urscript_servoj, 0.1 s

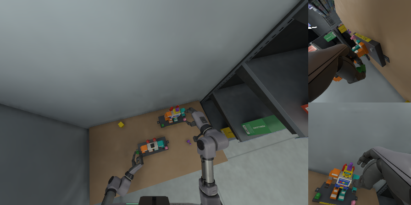R joints -21 4 136 20 -58 0, 404 -214 331, 31 29 -90, 94 7 34, 50, tips 15 15 124, 23 79 125, 5 79 125, -11 40 66, -27 37 60. L joints -42 3 85 135 -42 121, 184 127 89, 97 12 -19, -9 98 15, 9, tips 15 -28 124, 22 -60 126, 5 -44 65, -12 -42 57, -28 -40 52. Torso joints 670. Base. Head 0 66. Camera 219 0 980, 41 0 -91, 0 -100 0
servoj([-0.3676, 0.0748, 2.3730, 0.3521, -1.0085, 0.0063]) # right
rq_move(123) # right
set_thumb([0.015, 0.015, 0.124]) # right
set_index([0.023, 0.079, 0.125]) # right
set_middle([0.005, 0.079, 0.125]) # right
set_ring([-0.011, 0.040, 0.066]) # right
set_little([-0.027, 0.037, 0.060]) # right
servoj([-0.7281, 0.0565, 1.4749, 2.3613, -0.7345, 2.1084]) # left
rq_move(232) # left
set_thumb([0.015, -0.028, 0.124]) # left
set_index([0.022, -0.060, 0.126]) # left
set_middle([0.005, -0.044, 0.065]) # left
set_ring([-0.012, -0.042, 0.057]) # left
set_little([-0.028, -0.040, 0.052]) # left
set_torso([0.670])
set_base([0.000, 0.000, 0.0000])
set_head([0.0012, 1.1525])

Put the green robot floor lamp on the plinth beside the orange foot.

set_thumb([0.015, 0.014, 0.124]) # right
servoj([-0.7584, 0.0289, 1.4750, 2.4128, -0.7171, 2.2530]) # left
rq_move(255) # left
set_thumb([0.016, -0.036, 0.122]) # left
set_index([0.021, -0.053, 0.123]) # left
set_ring([-0.012, -0.043, 0.057]) # left
